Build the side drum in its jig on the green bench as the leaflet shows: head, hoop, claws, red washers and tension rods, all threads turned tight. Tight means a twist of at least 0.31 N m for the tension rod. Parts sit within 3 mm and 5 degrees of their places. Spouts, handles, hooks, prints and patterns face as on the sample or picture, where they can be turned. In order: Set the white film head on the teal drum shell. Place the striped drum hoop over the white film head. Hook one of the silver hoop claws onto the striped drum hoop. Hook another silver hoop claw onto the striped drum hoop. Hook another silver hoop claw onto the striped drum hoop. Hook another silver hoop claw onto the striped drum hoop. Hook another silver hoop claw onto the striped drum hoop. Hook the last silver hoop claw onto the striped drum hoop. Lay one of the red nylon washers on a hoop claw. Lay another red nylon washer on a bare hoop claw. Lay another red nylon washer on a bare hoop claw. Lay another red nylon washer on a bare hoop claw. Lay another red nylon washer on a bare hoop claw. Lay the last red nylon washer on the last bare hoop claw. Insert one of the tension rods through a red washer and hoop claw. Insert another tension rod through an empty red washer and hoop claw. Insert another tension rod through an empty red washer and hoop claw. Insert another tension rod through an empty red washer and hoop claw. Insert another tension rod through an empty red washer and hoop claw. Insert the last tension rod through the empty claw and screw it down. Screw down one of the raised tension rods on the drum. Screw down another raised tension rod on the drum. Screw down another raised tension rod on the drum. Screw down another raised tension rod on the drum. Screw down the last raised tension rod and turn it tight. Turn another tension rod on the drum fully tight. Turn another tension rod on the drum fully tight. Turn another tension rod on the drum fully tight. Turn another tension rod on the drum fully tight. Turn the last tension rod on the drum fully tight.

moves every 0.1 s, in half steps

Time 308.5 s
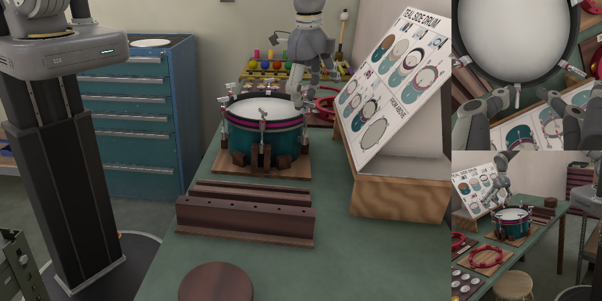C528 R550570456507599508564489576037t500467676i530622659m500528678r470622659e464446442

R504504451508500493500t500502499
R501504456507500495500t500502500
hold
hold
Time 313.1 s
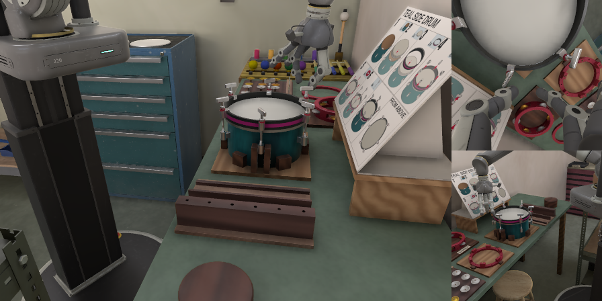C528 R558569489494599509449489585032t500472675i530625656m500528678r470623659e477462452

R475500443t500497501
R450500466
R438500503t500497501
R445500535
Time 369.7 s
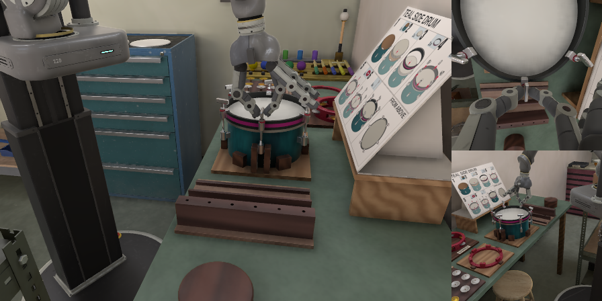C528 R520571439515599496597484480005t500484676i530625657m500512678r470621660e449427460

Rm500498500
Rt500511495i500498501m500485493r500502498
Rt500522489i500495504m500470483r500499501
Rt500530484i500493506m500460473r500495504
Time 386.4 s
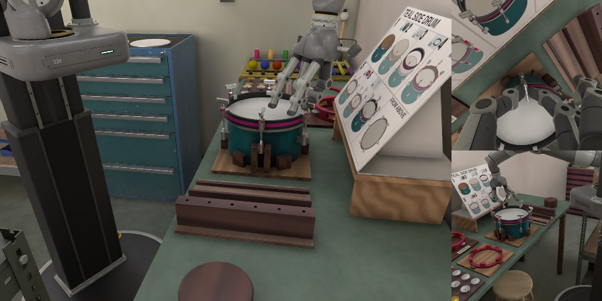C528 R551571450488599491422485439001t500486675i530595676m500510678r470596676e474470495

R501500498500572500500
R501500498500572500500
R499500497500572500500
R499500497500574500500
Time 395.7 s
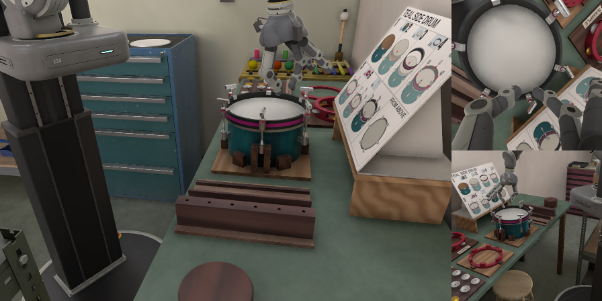C528 R538563461514599508585484550020t500478676i530617664m500521678r470621660e452429460

R424500565502408501500i500507494r500502498
R421500566499404502500
R420500568499404502500
R423502567502408501500i500501499
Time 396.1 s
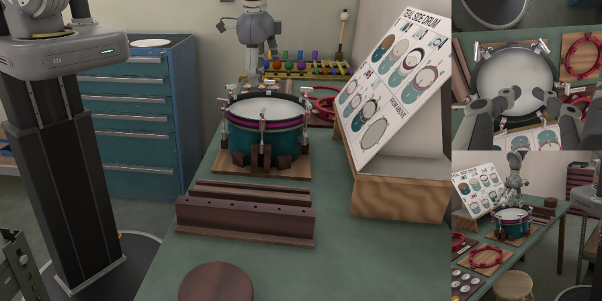C528 R518562478504599515522485596020t500478676i530624658m500521678r470624657e445425456

R429506563501412503500
R440512553501426503500
R453522542501444503500
R470530525501466503500i500502498
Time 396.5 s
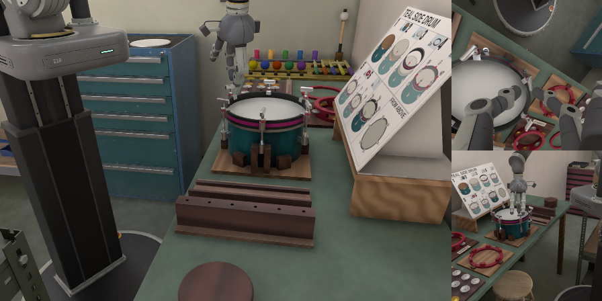C528 R504565489495599515466485593020t500478676i530623659m500521678r470624657e445424456

R487530514502484501500e517514506
R494524504500494500500
R497514501
Ri500503497
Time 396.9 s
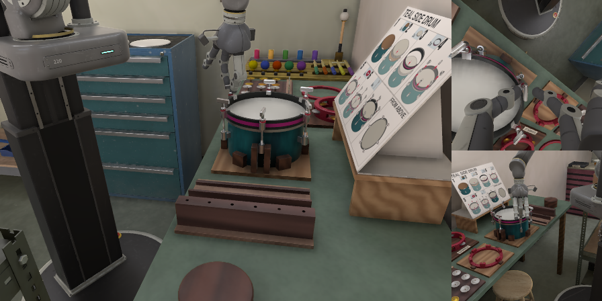C528 R502570491494599514458484590020t500478676i530623659m500521678r470624657e447426457

hold
hold
R503500499t500505500i500502498m500494500
hold
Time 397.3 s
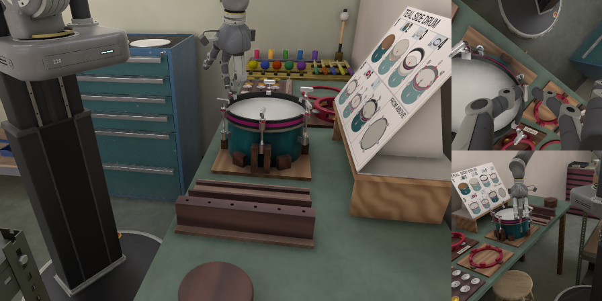C528 R502570491494599514459484590015t500479676i530622659m500518679r470624657e448427457

Rt500505500m500494500
Rt500505500m500494500
R500500500t500505500m500494500
R500500500500502500500t500505500m500494500
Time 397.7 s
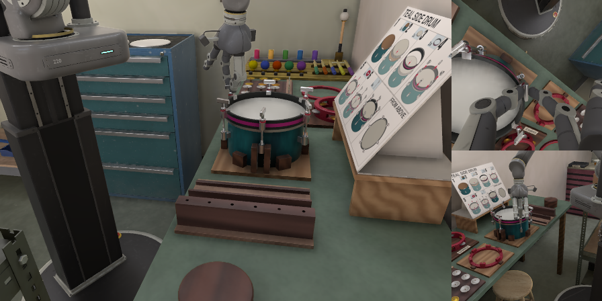C528 R503570491494599514459484590005t500484676i530621660m500512679r470624657e448427457

R500500500500514500500t500505498m500492496
R500500500500530500500t500515493i500499500m500476487r500495505
R498502499500546500500t500524487i500496503m500462476r500493506
R498500499500562500500t500527485i500493505m500459473r500493506
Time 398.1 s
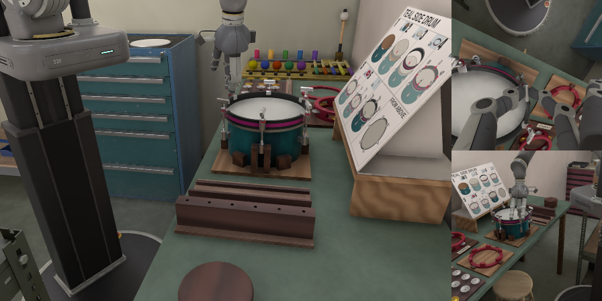C528 R503571491498599515486484598001t500486675i530615665m500510678r470619662e447426458

R498500499500580500500t500527485i500495504m500459473r500490508
R497500501500592500500i500497502r500494505
R499500502500586500500t500526486i500499501r500495503
R499500502500576500500i500498501r500497502
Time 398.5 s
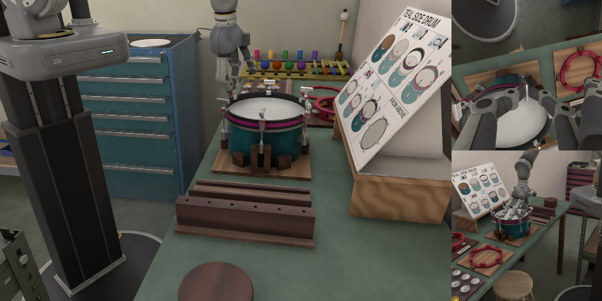C528 R502571491507599514548484586000t500487675i530610669m500510678r470609669e442423465

R500500500500572500500i500497502r500496502
R500500500500572500500r500495503
R499500502500572500500i500497502e481494553
R499500502500572500500r500495503
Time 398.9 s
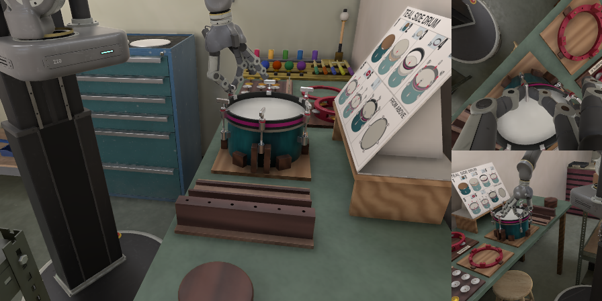C528 R502571491514599508587484547000t500487675i530606671m500510678r470604672e438421475

R499500502500570500500
R500500500498570499500
R502500501498572499500
R501500503500572500500
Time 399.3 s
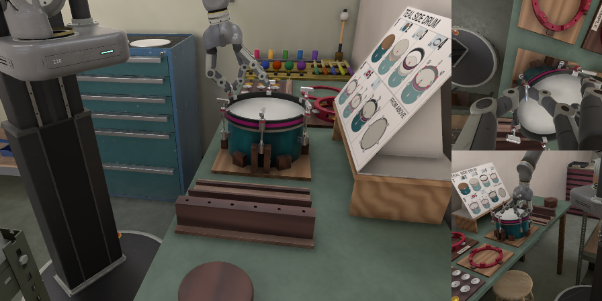C528 R502571491516599499599484494000t500487675i530606672m500510678r470602674e435422487

R502500501500572500500
R502500501500572500500
R502500501500572500500
R502500501500572500500e488524565
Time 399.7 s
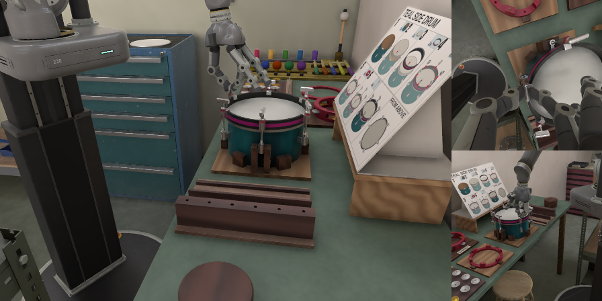C528 R502571491513599492581485443001t500487675i530606672m500510678r470601674e432425499

R502500501498572499500
R502500501498572499500
R503500499500572500500
R503500499500572500500
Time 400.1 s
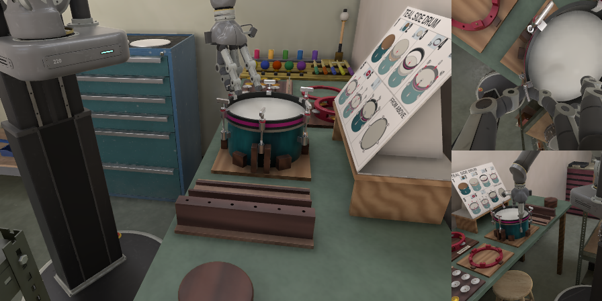C528 R502571491507599486539485409001t500486675i530606672m500511678r470601674e430431512

R503500499500574500500e506528534
R503500499500574500500e512524521
R504500497499574502500
R504500497500570500500
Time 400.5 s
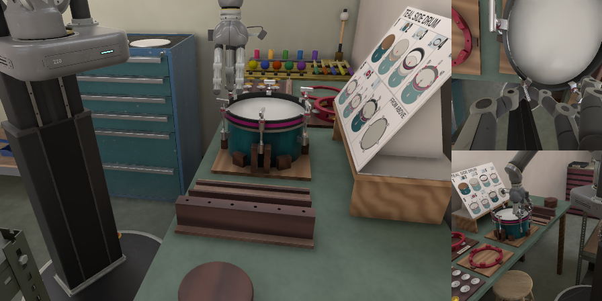C528 R502571491498599485486484402001t500486675i530606672m500511678r470601674e432437519

R503500499500554500500e511518514
R502500496500536500500e512506499
R502500496500528500500
R502500496500526500500e510504498
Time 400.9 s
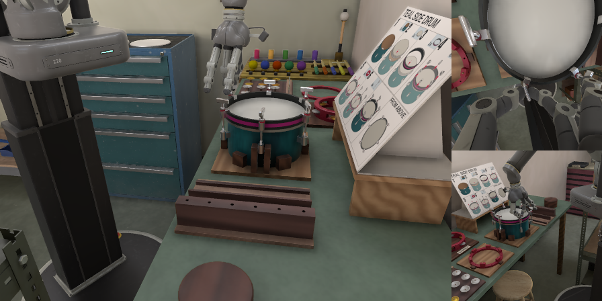C528 R502571492494599486461484409002t500486675i530606672m500511678r470601674e433439521

R502500496500526500500
R502500496500530500500
R502500496500548500500
R502500496500562500500
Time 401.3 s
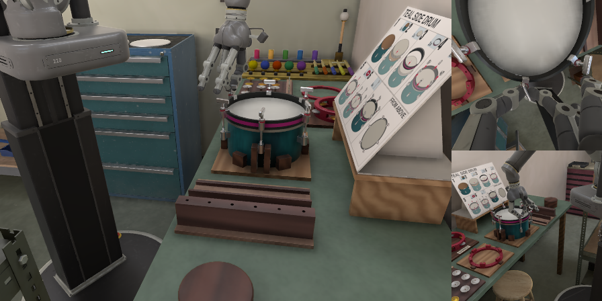C528 R502571492490599488437485424002t500486675i530606672m500512678r470601674e434441522

R502500496500554500500
R502500496500538500500
R500500496500530500500
R500500496502528501500
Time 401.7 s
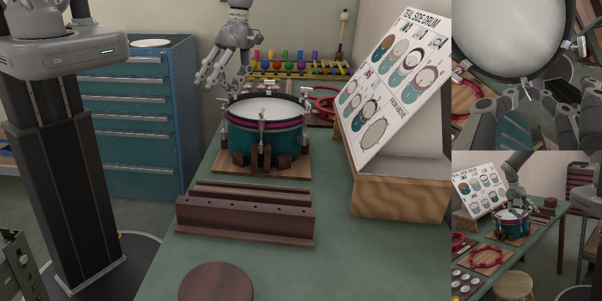C528 R503571491488599491419485444003t500486675i530606672m500512678r470601674e436444524

R500500496501528503500
R500500496499528502500
R499500497500528500500
R499500497500530500500
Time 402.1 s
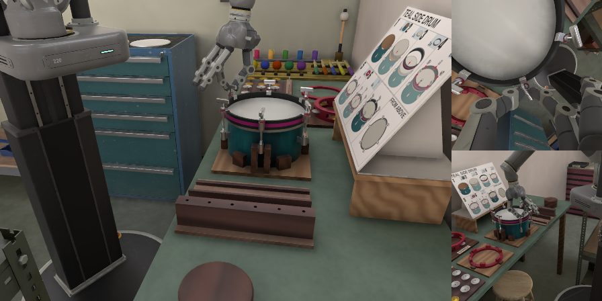C528 R503571491486599494410485459005t500486675i530606672m500513679r470601674e437446525

R499500497500530500500
R500500500500492500500m500455471r500499500
hold
hold
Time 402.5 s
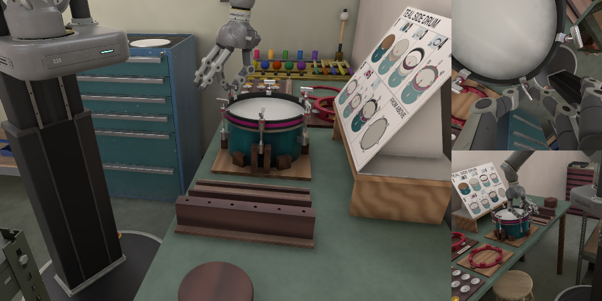C528 R503571492486599494412485455005t500486675i530606672m500514679r470600674e437445524

Rr500497501
hold
Rr500496502
Re503496495
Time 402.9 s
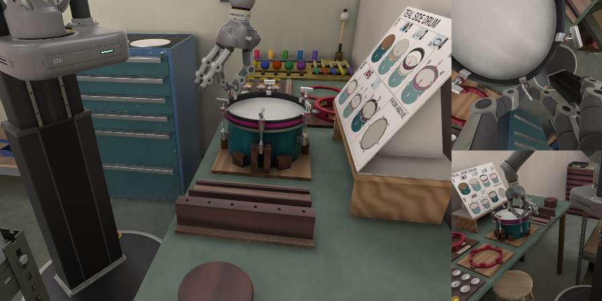C528 R503571492486599494412485456005t500486675i530606672m500514679r470597675e437446525

R499500497e507482477
Re510472462
Re512470457
Re512472457
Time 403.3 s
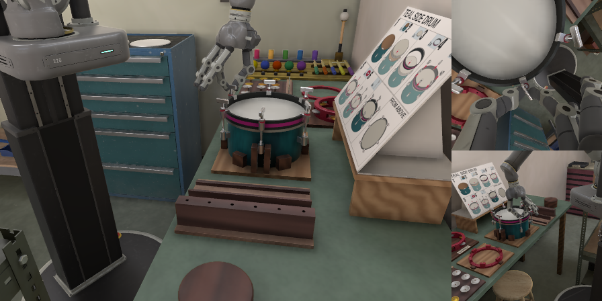C528 R503571491486599493412485456005t500486675i530606672m500514679r470596676e439440517

Re512474457
Re512478457
Re512480457
Re511482459
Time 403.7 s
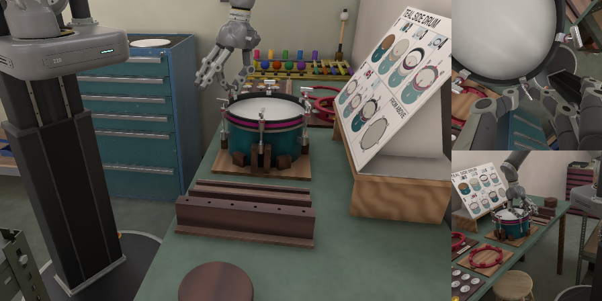C528 R503571491486599493412485456005t500486675i530606672m500514679r470596676e441435508

Re511484459
Re511486459
R500500500500502500500t500514494m500475488e509490469
R500500500500496500500t500501500m500499500
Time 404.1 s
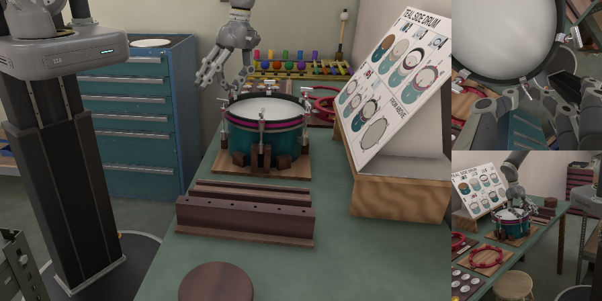C528 R503571491486599493412485454005t500485675i530606672m500514679r470596676e443432499

R498500499500484500500t500498500m500501500
R498500499500472500500t500497500m500502500
R499498497500462500500t500496500m500503500
R499492497500456500500t500492500i500505496m500508499r500508496
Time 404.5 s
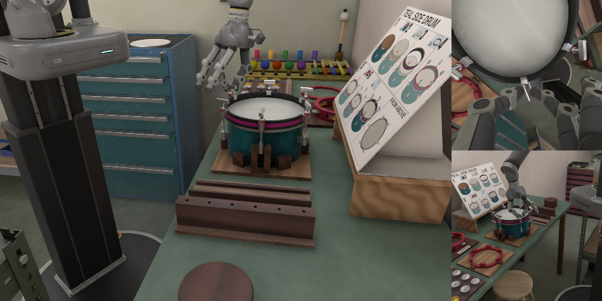C528 R503570491488599490426485434012t500481676i530606672m500517679r470596676e443431498

R497484501498452499500t500482500i500510493m500515499r500517490
R495478502494448499500t500482500i500515489m500517499r500517490
R490474502484444497500t500487500i500513490r500516489
R487474503473442491500t500494500i500509493m500506500r500514490
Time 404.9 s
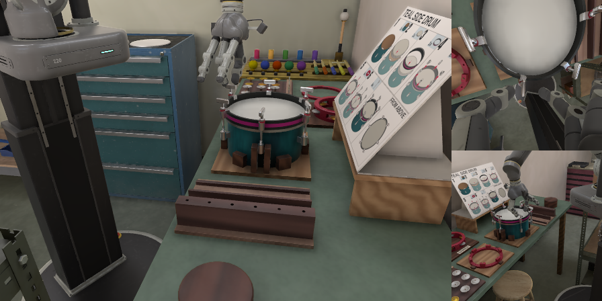C528 R502565491497598478459479411046t500465676i530620661m500534678r470616664e437427498

R480478504467446486500i500505495r500510492e439484537
R479486501465450481500r500506495e444484528
R480490499466452479500i500503497r500503497e448488524
R482496500469456476500i500503497e453492524
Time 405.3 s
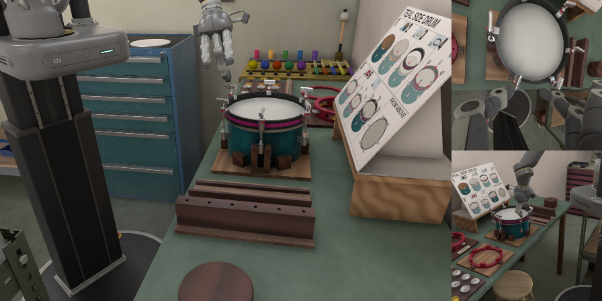C528 R498562491523588458490459409048t500464676i530620661m500534678r470624658e425423504

R484500501474462476500i500503497e459496524
R487510500483470480500i500503497e473504527
R491522500489480486500i500503497e491514531
R494532499493490492500i500503497e510520529
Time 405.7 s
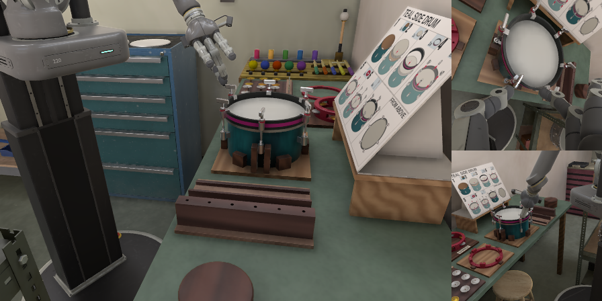C528 R496565491543579455503449414048t500464676i530618663m500534678r470624657e420424509

R498538499497496496500i500506495e520524528
R502538496i500507494e515528532
R504530495i500508493e506528534
R504520495i500503497e499520529
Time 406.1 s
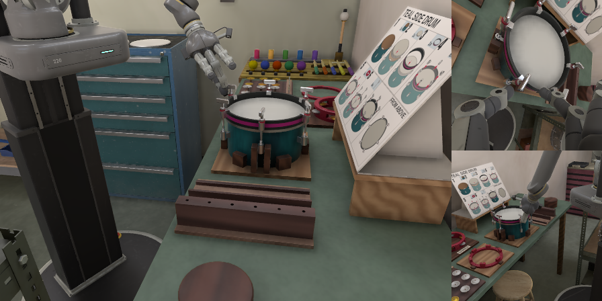C528 R496572490544578455503449414048t500464676i530624658m500534678r470624657e423430516

R504510497e498512517
R502504496e498506508
Re498502504
hold
hold
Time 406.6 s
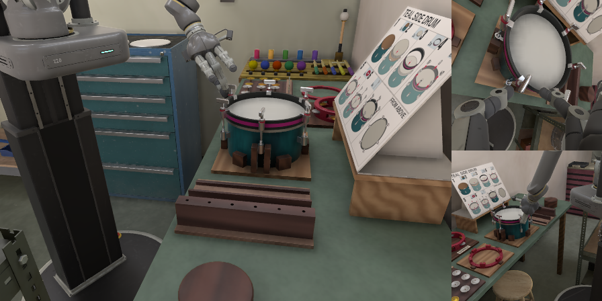C528 R497574490544578455503449414048t500464676i530624657m500534678r470624657e422432519

R504500497
R508500493
R511500492
R509500491
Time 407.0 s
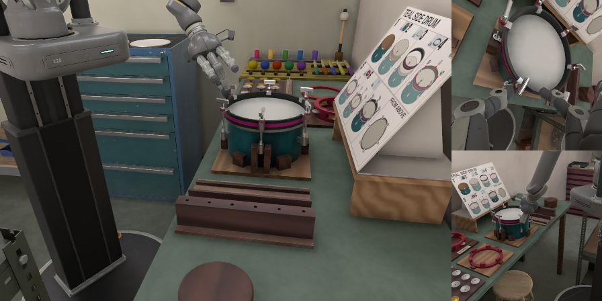C528 R498574489544578455503449414048t500464676i530625657m500534678r470624657e423432519

R507498495
R505498494
R504498495
R504498495
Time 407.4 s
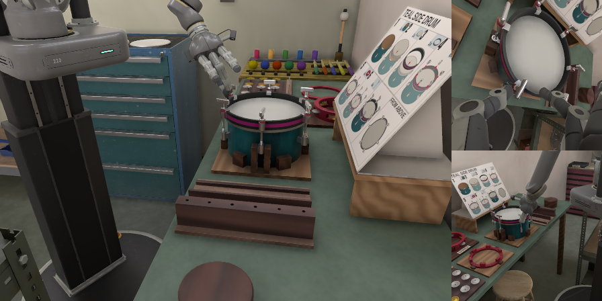C528 R499573488544578455503449414049t500462676i530625657m500534678r470624657e424432518

R504498495
R502498496t500503500
R498498499
R494500504
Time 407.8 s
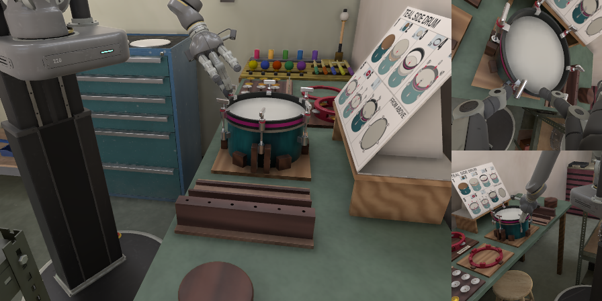C528 R499573488544578455503449414050t500461676i530625657m500534678r470624657e424431518

R488500510t500504499
R485500513t500504499
R489500508t500501500
Rt500499500
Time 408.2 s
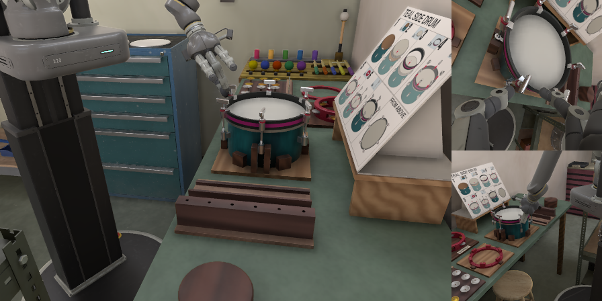C528 R497573490544578455503449414047t500465676i530625657m500534678r470624657e422431519

hold
hold
R504504497
R507508495
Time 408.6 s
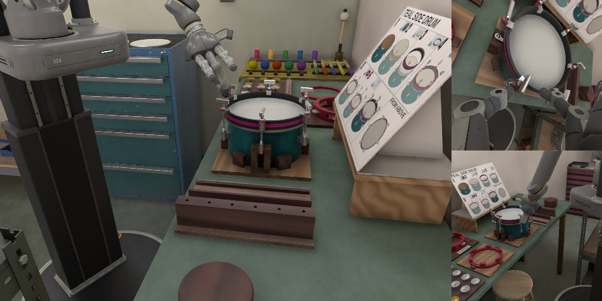C528 R497574489544578455503449414048t500463676i530625657m500534678r470624657e422432519

R509506491
R508504493
R505498494
R504494495
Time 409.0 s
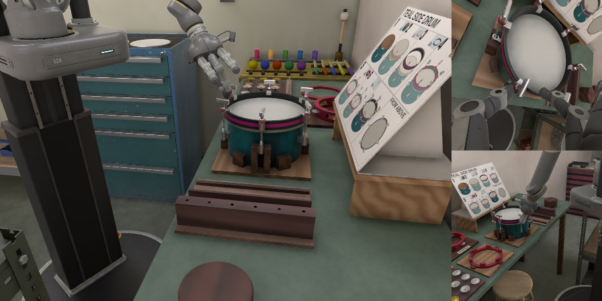C528 R499574488544578455503449414048t500463676i530625657m500534678r470624657e424433519

R504494495
R504494495
Rt500502500
R502496496
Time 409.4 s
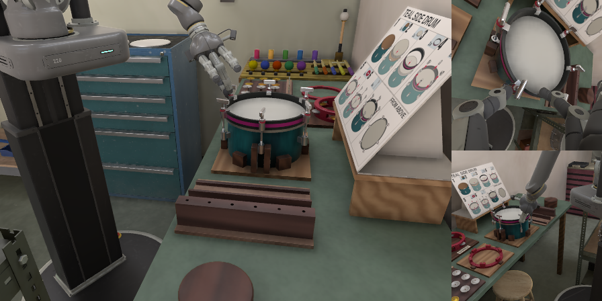C528 R500573488544578455503449414050t500461676i530625657m500534678r470624657e424432518

Rt500504500
hold
Rt500505499
Rt500506499
hold
Rt500506499
R500500500t500507499
R497500501
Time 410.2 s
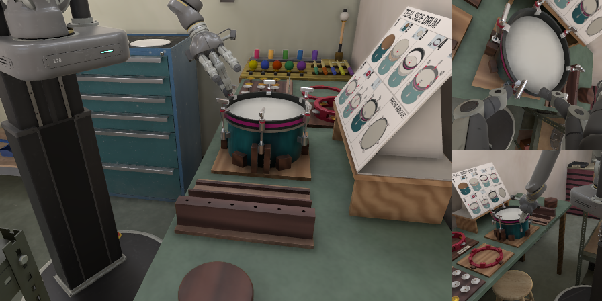C528 R500573488544578455503449414050t500462676i530625657m500534678r470624657e424432518

R494502504501500503500t500507499
R493502505502500505500
R498504504505500513500t500504499
R504504502509500522500t500500499
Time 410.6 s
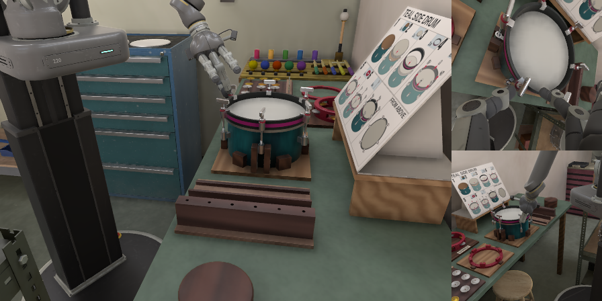C528 R499574489538582457507452413043t500468675i530625657m500534678r470624657e426430514

R509504500511500528500t500497500e545482435
R510504498513500529500t500496501e544488437
R510504498515500529500e548494434
R512504499514498531500
